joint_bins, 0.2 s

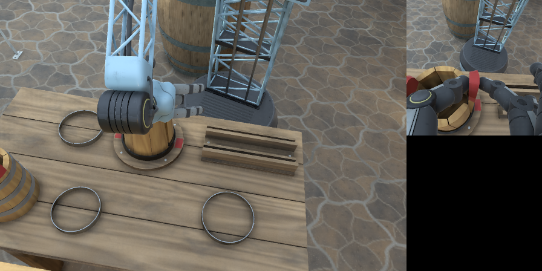R joints 18 69 36 66 149 -108 95, 697 -38 1014, -77 -13 -62, -23 97 7, 8, tips 0 -18 175, 30 95 176, 0 14 177, -30 99 175. Torso joints 619. Base. Camera 1201 246 1630, -56 -18 -81, -39 92 7

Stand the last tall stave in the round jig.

127 130 127 127 127 129 127 0 128 128 128 128 128 128 128 128 128 128 128 128 128 128 128 128
